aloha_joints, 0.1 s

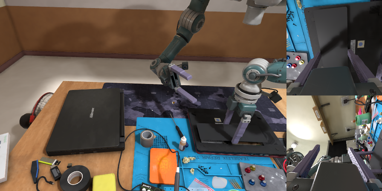R joints 2 10 -1 44 117 -89 -27, 263 -52 197, 31 94 15, -24 23 -94, 80. L joints 28 26 -89 98 29 -73 39, 173 79 58, 0 -1 -100, -67 -74 1, 75. Torso joints 699. Camera 702 230 524, -53 -62 -58, -77 64 2
[0.487, 0.462, -1.561, 1.706, 0.513, -1.275, 0.672, 0.94, 0.030, 0.174, -0.026, 0.772, 2.034, -1.550, -0.466, 1.00, 0.699]

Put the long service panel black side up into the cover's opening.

[0.485, 0.449, -1.565, 1.681, 0.510, -1.270, 0.664, 0.81, 0.030, 0.174, -0.026, 0.771, 2.034, -1.551, -0.466, 1.00, 0.699]
